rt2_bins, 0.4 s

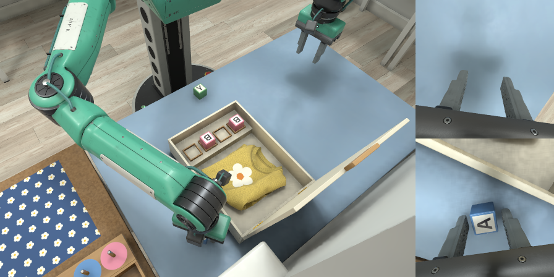R 739 -379 789, 0 1 -100, 81 59 1, 46. L 512 142 902, 0 0 -100, -98 -18 0, 46. Camera 882 -466 1474, -43 30 -85, 56 83 1

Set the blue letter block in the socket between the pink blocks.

0 128 128 128 128 128 128 172 128 128 128 128 128 128 148
